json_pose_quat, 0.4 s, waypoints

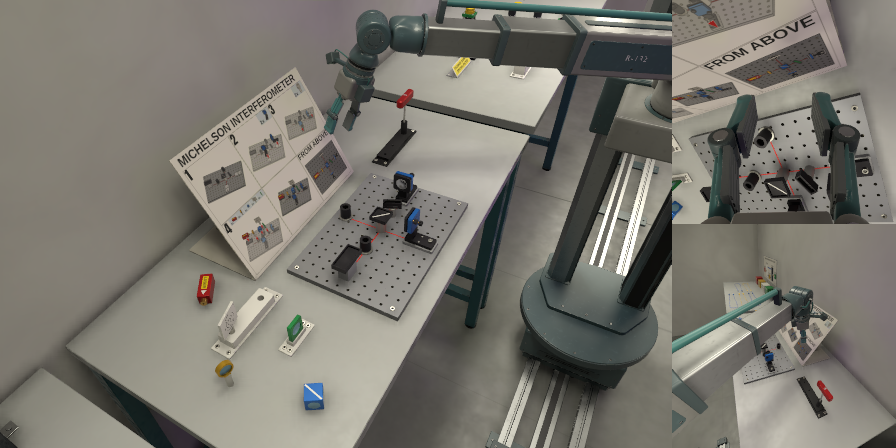R 468 -673 172, 18 -30 -94, -91 32 -28, 45. Base. Camera 1318 -129 800, -61 -41 -68, -51 86 -6
{"arm": {"position": [0.468, -0.673, 0.172], "rotation": [0.008, 0.555, -0.812, 0.177], "gripper": 0.045}, "base": [0.000, 0.000, 0.000]}

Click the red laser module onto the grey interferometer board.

{"arm": {"position": [0.554, -0.686, 0.174], "rotation": [-0.064, 0.274, -0.944, 0.173]}}
